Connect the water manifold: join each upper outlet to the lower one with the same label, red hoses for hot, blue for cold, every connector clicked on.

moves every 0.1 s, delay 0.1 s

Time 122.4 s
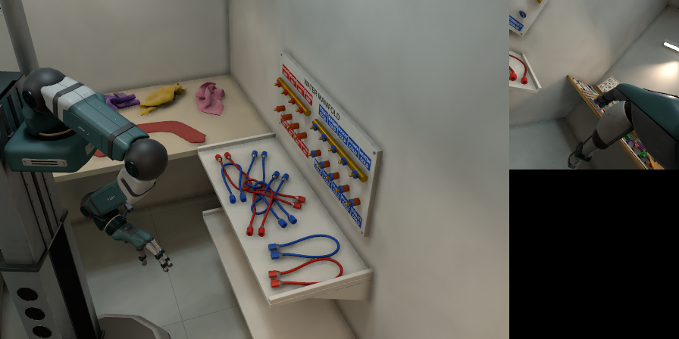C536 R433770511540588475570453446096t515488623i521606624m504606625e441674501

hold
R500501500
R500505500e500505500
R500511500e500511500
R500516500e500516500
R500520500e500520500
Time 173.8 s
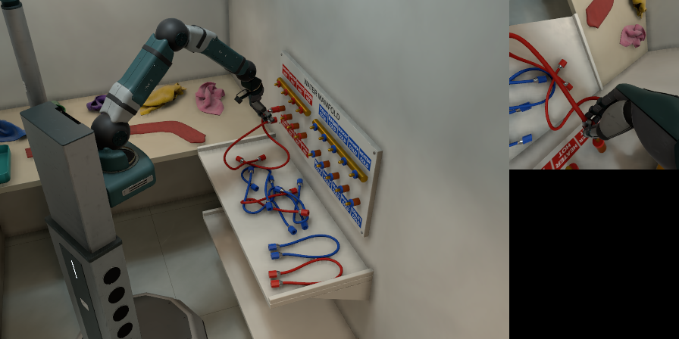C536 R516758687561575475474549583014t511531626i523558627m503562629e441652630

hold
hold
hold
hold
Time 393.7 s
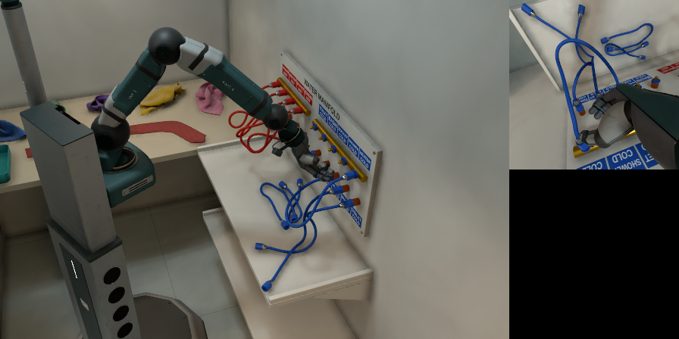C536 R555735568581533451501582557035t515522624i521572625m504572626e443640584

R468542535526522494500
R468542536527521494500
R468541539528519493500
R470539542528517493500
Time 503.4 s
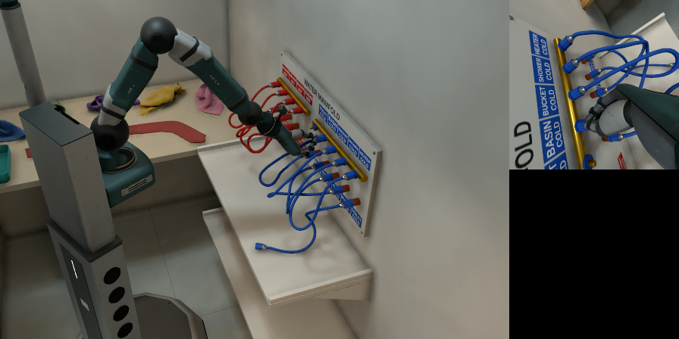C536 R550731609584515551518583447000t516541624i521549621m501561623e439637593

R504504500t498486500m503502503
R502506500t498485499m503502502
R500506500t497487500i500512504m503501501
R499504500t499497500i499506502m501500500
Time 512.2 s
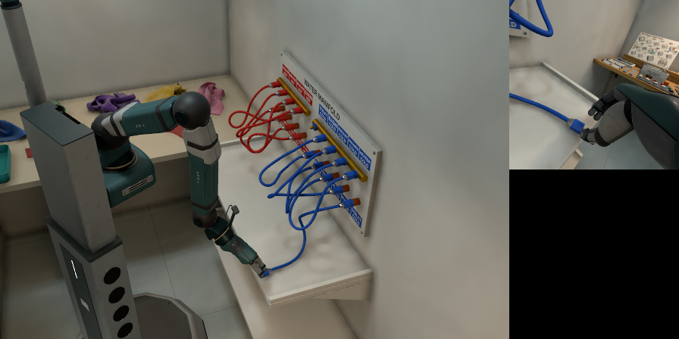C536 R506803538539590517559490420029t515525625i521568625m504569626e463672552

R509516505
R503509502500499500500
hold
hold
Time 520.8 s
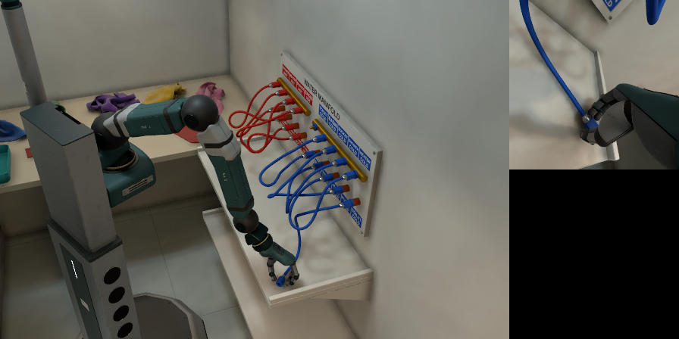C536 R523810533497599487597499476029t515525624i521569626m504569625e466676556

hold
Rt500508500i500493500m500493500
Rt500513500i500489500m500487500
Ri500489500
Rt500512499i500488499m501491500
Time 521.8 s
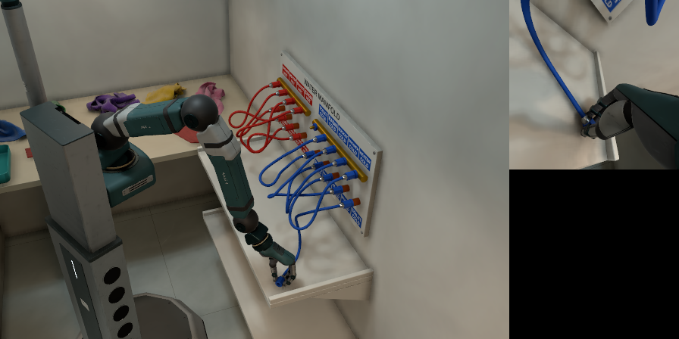C536 R523810533498599487597499476015t515530627i522561628m504559628e466675556

hold
hold
R502493501499495505500
R503484502498489511500
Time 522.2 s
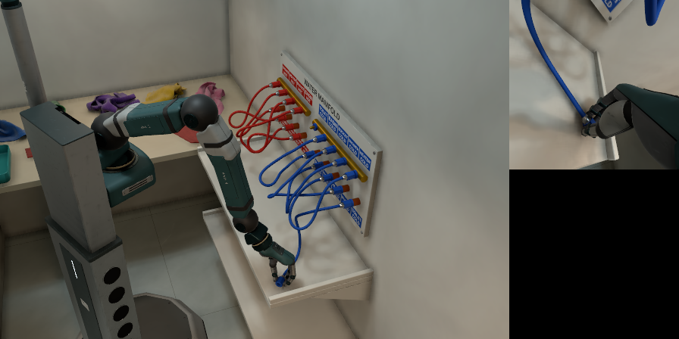C536 R523810533498599487597499476015t514531627i522562628m503560629e466675556

R504480503496483517500
R504483504496478521500
R505489505497475522500
R506494505499474522500
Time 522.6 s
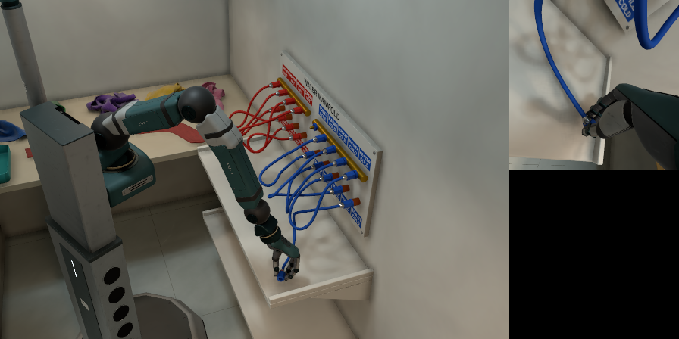C536 R523803534480596480598520498015t513532627i522562628m503561629e465670559

R505497505500474522500
R503498504501474521500
R503502504502474519500
R503507504503476517500
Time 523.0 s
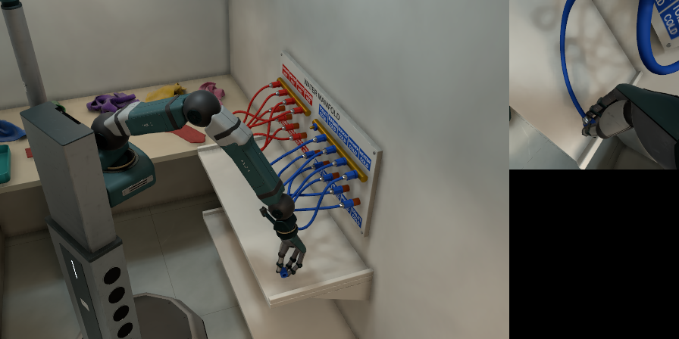C536 R525801535461586467581549533015t513532627i522562628m503561629e468675560

R502514503504481513500
R500516502503487509500
R499512501
R500504501501498501500
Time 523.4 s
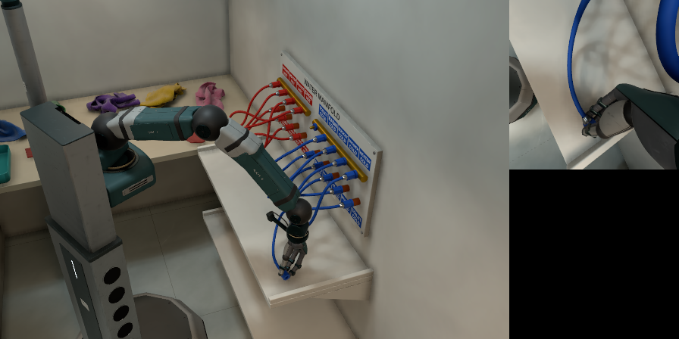C536 R525806536455580459557561555015t513532627i522562628m503561629e473687561

R500500500
R500500500500500500500
hold
Rt501505498i499488497m501487495
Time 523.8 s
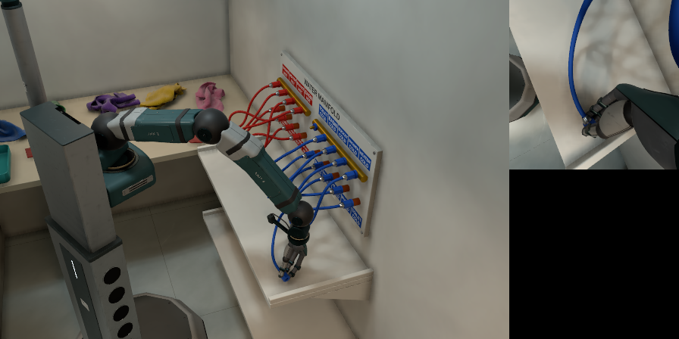C536 R525807536455579458556561556015t513532627i522562628m503561629e473689561

Rt500502499i500496499m500496498
Rt500499500i500502500m500501500
Rt500501499i500506500m500506500
Rt500499499i500507500m500507500
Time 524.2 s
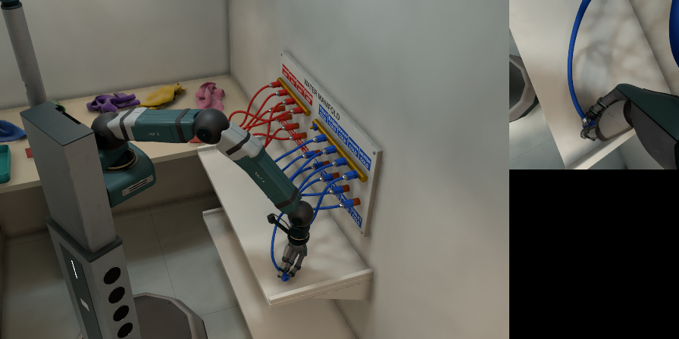C536 R525807536455579458556561556019t514527627i523562628m503561629e473689561

Rt501491498i499514498m501513497
Rt501488498i498516496m501513497
Rt501492499i499509498m501508498
Ri500502499
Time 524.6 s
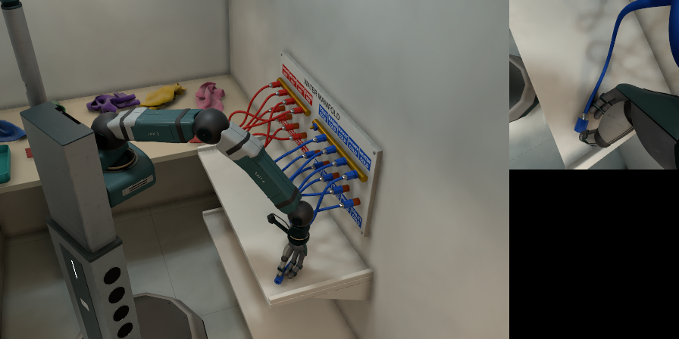C536 R525807536455579458556561556041t514519625i521576625m504575626e473689561

Rt501500500i500497501m500499500
Rt501501500
Rm500499499
R500498500500501499500t500501500i500499500
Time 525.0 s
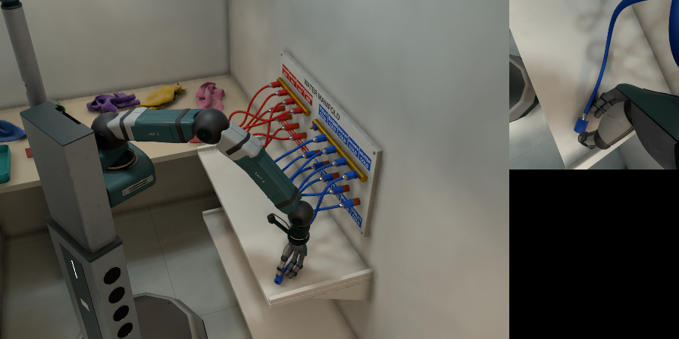C536 R525807536455579458556561556042t515518625i521575626m504575626e473689561

R499486500497505492500
R497474500495509484500
R495478501493513476500
R494492501493516472500
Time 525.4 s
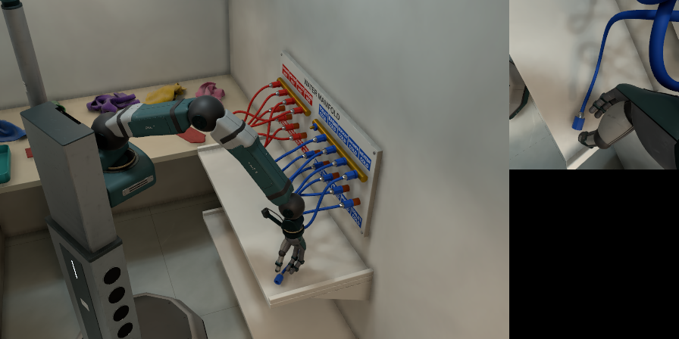C536 R525800536464584458570554548041t515519625i521575626m504574625e470679561

R494501501494517469500
R494502500496516467500
R493501501497515467500
R494501501498513468500
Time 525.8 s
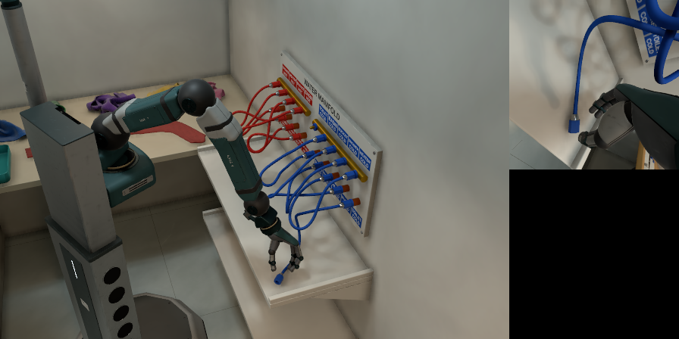C536 R523800537494590457595518525041t515519625i521575626m504574625e464667562

R497501500499508479500
hold
hold
hold
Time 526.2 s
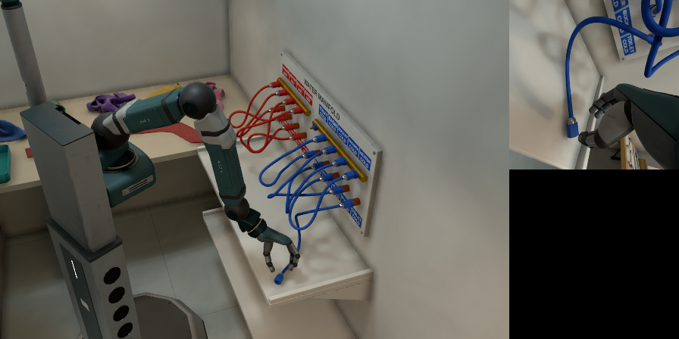C536 R523801537512589456599494515041t515519625i521575626m504574625e465669561

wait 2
R499503498508507501500t500505499i500497499m500499500
R499506496515515501500t501519496i500487498m500494499
R499507494518519502500t500505499i500497499m500499500
R498507494517519502500t502519495i499488497m500493498
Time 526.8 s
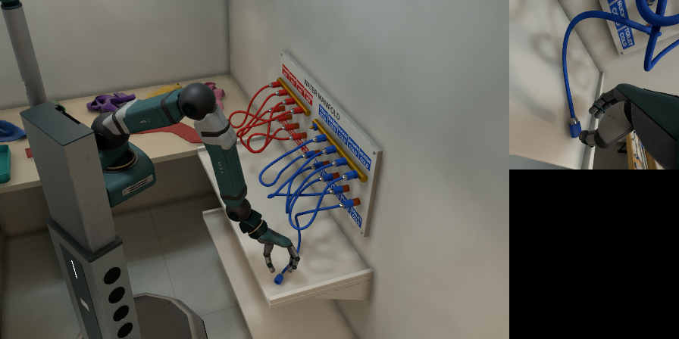C536 R522802536507593464600494504032t515525624i521571625m504573625e465669560

R498510496514516501500t499493502i500503501m500499501
R499513498511513501500
R500515499506507501500
R501514500t500495501
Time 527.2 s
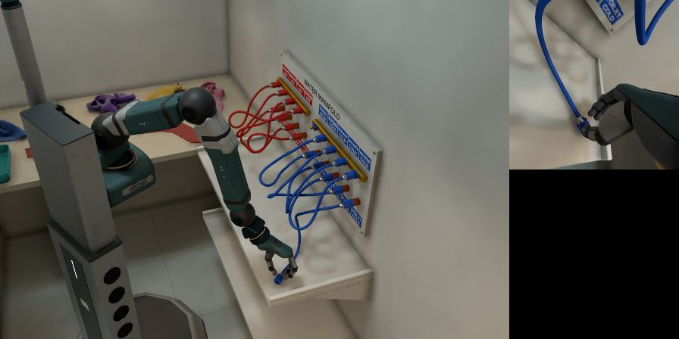C536 R522807535498599484598498480025t515529624i521567625m504570625e465672558

R501509501
hold
hold
R499500500
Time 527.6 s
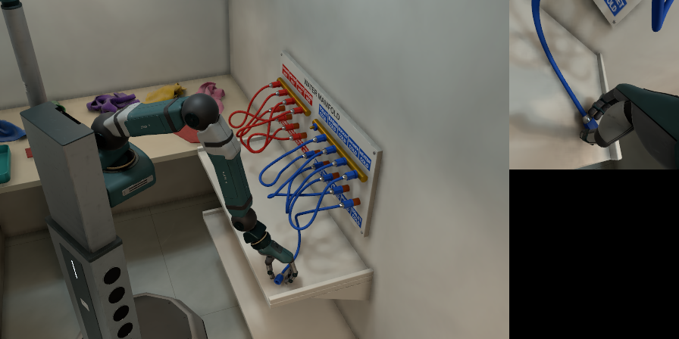C536 R522810536498599486598499478031t515524624i521569625m504570625e467675557

Rt500503500i500497500m500496500
Rt501509498i500495499m500497499
Rt500503500i500497500m500497500
Rt501510498i500495499m500497499
Rt501517495i499490497m500494498
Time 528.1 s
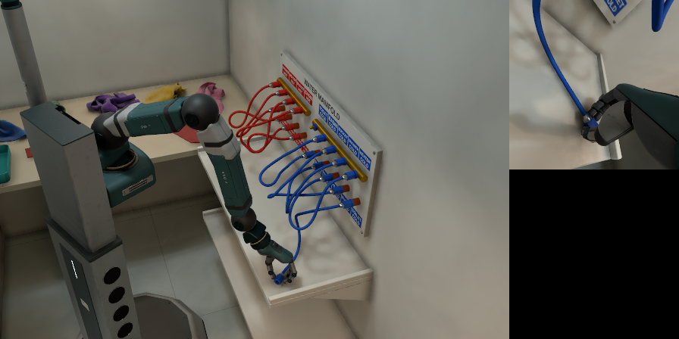C536 R522811536498599486598499478022t516529624i521566625m504567625e467675557

R500500501497496500500t501511497i500493498m500496499
R500500501493491500500t500506499i500495499
R500500502491489500500t500503499i500497499m500499500
R500500502491489500500t500501500i500498500
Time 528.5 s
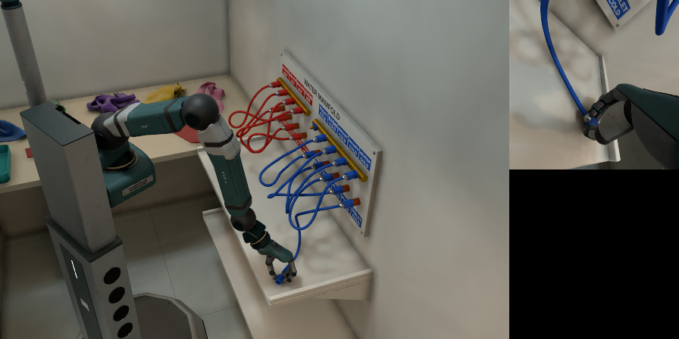C536 R522811536499598481599498484018t515532623i521565625m504565625e467675557

R499500502491489500500t501500500i500499500m500501500
R499500502491490499500
R499500502490490498500t500501500m500499500
R498501501490490498500m500499500
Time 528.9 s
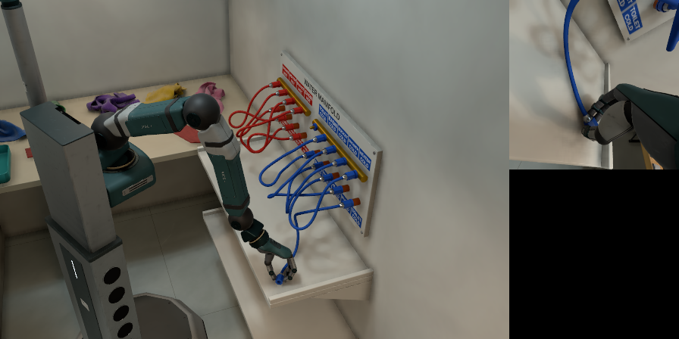C536 R522810536503595468600497500020t516531624i521565625m504565625e468676558

R498501501490491498500t499500500
R499500501491492498500
R499500501494495499500i500499500
hold
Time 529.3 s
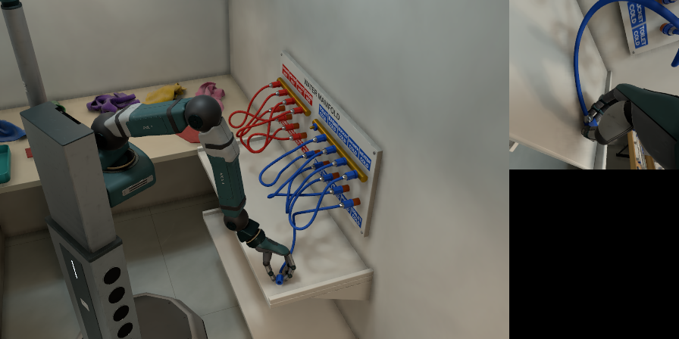C536 R521810536511589456599495514020t515530624i521565625m504565625e468677559

hold
hold
Rt501500500
hold
